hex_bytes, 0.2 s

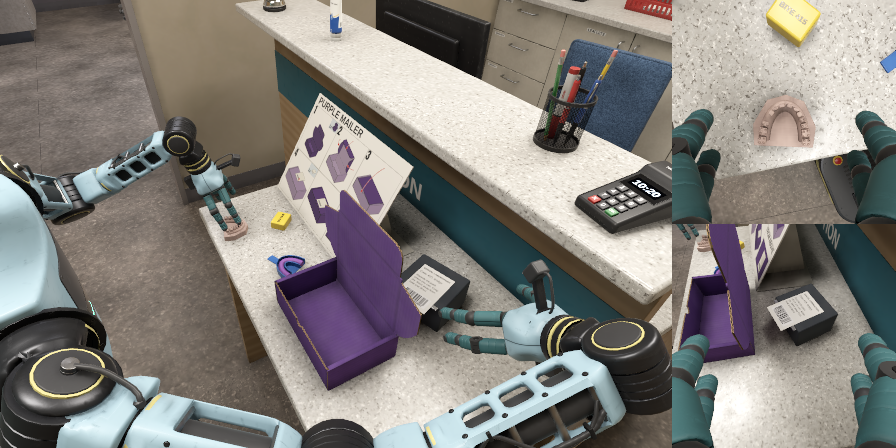R 224 503 385, -26 62 74, 94 0 33, 112, tips 19 -66 131, 19 66 131, -19 66 131, -19 -66 131. L -274 667 841, 29 95 8, 29 0 -96, 111, tips 19 64 131, 19 -63 131, -19 -63 131, -19 64 131. Base. Camera 746, 0 65 76, 100 0 0

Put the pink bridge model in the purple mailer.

8008008008008008000008008008008008008008008008008008008008118058FF7F780D85635280076C7F980089280280089A7FF80076D801800800800
